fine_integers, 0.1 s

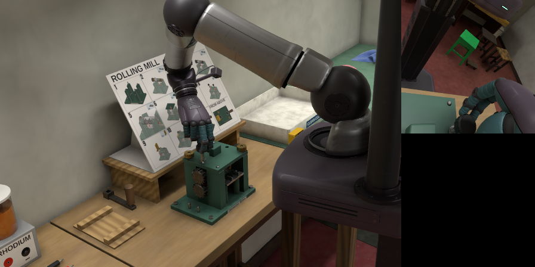R 453 -103 190, -2 3 -100, -78 63 4, 23, tips 16 28 124, 25 66 125, 6 67 125, -10 43 56, -22 42 51. Camera -195 950 798, 48 -77 -42, -86 -50 -6
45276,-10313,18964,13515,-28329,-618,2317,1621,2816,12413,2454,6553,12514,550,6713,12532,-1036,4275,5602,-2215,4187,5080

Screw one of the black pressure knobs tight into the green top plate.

45258,-10214,18912,9711,-29889,-614,826,1821,4715,11813,2273,5605,12246,604,5552,12149,-1070,4224,5584,-2177,4187,5069
